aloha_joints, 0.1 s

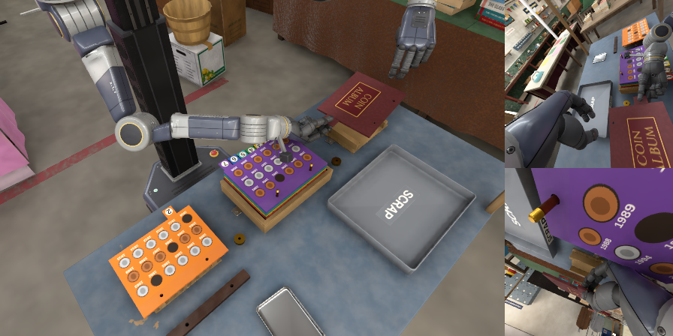R joints 1 44 -53 61 86 -39 128, 568 202 109, 31 92 26, -3 28 -96, 0, tips 15 41 124, 24 55 125, 6 57 124, -10 43 56, -22 42 51. L joints 35 89 -49 35 86 -91 -56, 648 317 263, 0 0 -100, -57 82 0, 19, tips 15 -30 124, 23 -64 126, 6 -64 125, -10 -40 66, -22 -39 60. Torso joints 570. Base. Camera 926 -382 727, -48 40 -79, 66 75 -2
[0.619, 1.554, -0.861, 0.616, 1.509, -1.597, -0.977, 0.20, 0.015, -0.030, 0.124, 0.023, -0.064, 0.126, 0.006, -0.064, 0.125, -0.010, -0.040, 0.066, -0.022, -0.039, 0.060, 0.021, 0.768, -0.931, 1.066, 1.507, -0.677, 2.241, 0.00, 0.015, 0.041, 0.124, 0.024, 0.055, 0.125, 0.006, 0.057, 0.124, -0.010, 0.043, 0.056, -0.022, 0.042, 0.051, 0.570, 0.000, 0.000, 0.000]

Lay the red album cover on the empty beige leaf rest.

[0.619, 1.554, -0.861, 0.618, 1.509, -1.597, -0.975, 0.20, 0.015, -0.030, 0.125, 0.023, -0.064, 0.126, 0.006, -0.064, 0.126, -0.010, -0.040, 0.066, -0.021, -0.039, 0.060, -0.051, 0.780, -0.924, 0.971, 1.509, -0.643, 2.209, 0.00, 0.023, 0.085, 0.093, 0.019, 0.031, 0.112, 0.004, 0.035, 0.111, -0.010, 0.042, 0.056, -0.021, 0.041, 0.051, 0.570, 0.000, 0.000, 0.000]
